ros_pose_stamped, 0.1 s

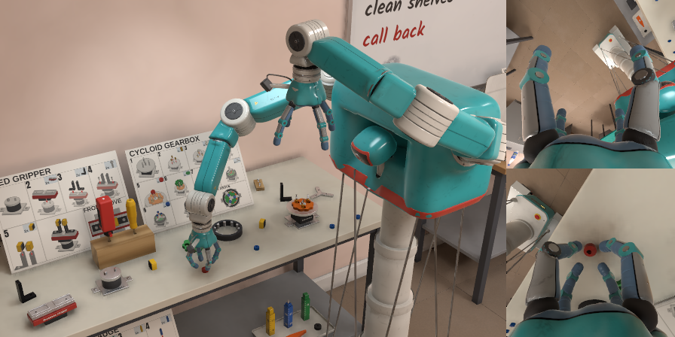R 483 -321 34, 0 0 -100, -7 -100 0, 37, tips 0 -26 123, 25 0 123, 0 25 123, -25 0 123. L 409 92 607, 0 0 -100, 0 -100 0, 126, tips 0 73 123, 73 0 123, 0 -73 123, -73 0 123. Base. Camera 1129 1103 1151, -45 -77 -45, -86 51 -1
right_pose: {position: {x: 0.4834, y: -0.3207, z: 0.0341}, orientation: {x: 0.999, y: -0.037, z: -0.002, w: 0.001}}
right_gripper: {position: 0.0374}
right_thumb: {thumb_x: 0.0000, thumb_y: -0.0255, thumb_z: 0.1233}
right_index: {index_x: 0.0255, index_y: 0.0000, index_z: 0.1233}
right_middle: {middle_x: 0.0000, middle_y: 0.0253, middle_z: 0.1231}
right_ring: {ring_x: -0.0254, ring_y: 0.0000, ring_z: 0.1231}
left_pose: {position: {x: 0.4093, y: 0.0923, z: 0.6071}, orientation: {x: -1.000, y: 0.000, z: 0.001, w: 0.000}}
left_gripper: {position: 0.1261}
left_thumb: {thumb_x: 0.0000, thumb_y: 0.0727, thumb_z: 0.1231}
left_index: {index_x: 0.0728, index_y: 0.0000, index_z: 0.1231}
left_middle: {middle_x: 0.0000, middle_y: -0.0728, middle_z: 0.1231}
left_ring: {ring_x: -0.0728, ring_y: 0.0000, ring_z: 0.1231}
base: {forward: 0.0000, left: 0.0000, turn_left: 0.000}

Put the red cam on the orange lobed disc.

right_pose: {position: {x: 0.4836, y: -0.3214, z: 0.0176}, orientation: {x: 0.998, y: -0.055, z: -0.002, w: 0.001}}
right_gripper: {position: 0.0379}
right_thumb: {thumb_x: 0.0000, thumb_y: -0.0259, thumb_z: 0.1234}
right_index: {index_x: 0.0258, index_y: 0.0000, index_z: 0.1234}
right_middle: {middle_x: 0.0000, middle_y: 0.0256, middle_z: 0.1231}
right_ring: {ring_x: -0.0257, ring_y: 0.0000, ring_z: 0.1232}
left_pose: {position: {x: 0.4092, y: 0.0925, z: 0.6071}, orientation: {x: -1.000, y: 0.000, z: 0.001, w: 0.000}}
base: {forward: 0.0002, left: 0.0000, turn_left: 0.000}
